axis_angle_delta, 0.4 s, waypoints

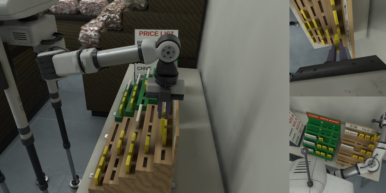R 768 -321 349, 2 -1 -100, 100 0 2, 11. Base. Camera 761 -900 783, -8 84 -54, 99 11 3

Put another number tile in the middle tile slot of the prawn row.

position: -3.5 14.8 -2.7; rotation: 0.59 0.81 0.06 0.4; gripper: 0.0
